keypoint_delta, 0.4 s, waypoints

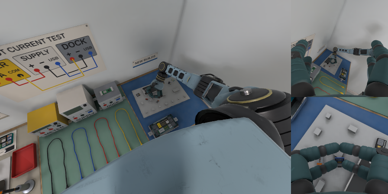R 41 677 383, -38 76 -53, -81 0 59, 0, tips 19 -7 108, 19 7 108, -19 12 110, -19 -12 110. L -451 67 113, 73 7 68, 65 -40 -65, 112, tips 19 66 131, 19 -66 131, -19 -66 131, -19 66 131. Base. Head -28 60. Camera 719, 0 87 50, 100 0 0

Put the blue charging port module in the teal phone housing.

R507485483504507506505508507t500501499i500499500m500496498r500504498 L500500500499500500499500500 B500500500
